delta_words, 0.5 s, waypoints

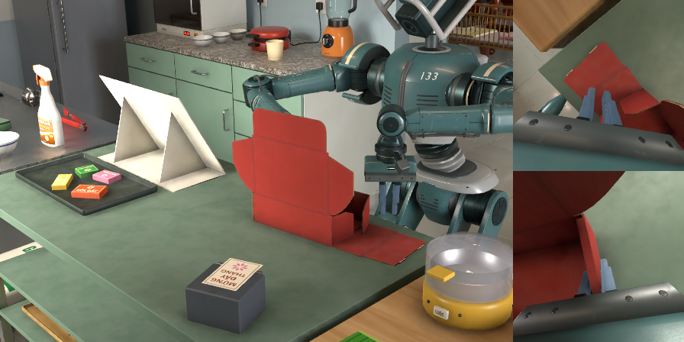R 10 754 1725, -28 91 -32, -75 0 66, 10. L 278 676 1510, 0 100 0, -100 0 9, 14. Base. Camera 777, -1 36 93, 100 3 0

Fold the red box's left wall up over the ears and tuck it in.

R left 1 down 6 tipleft 1 close 1 L right 44 down 45 near 46 cw 30 close 14 B500500500
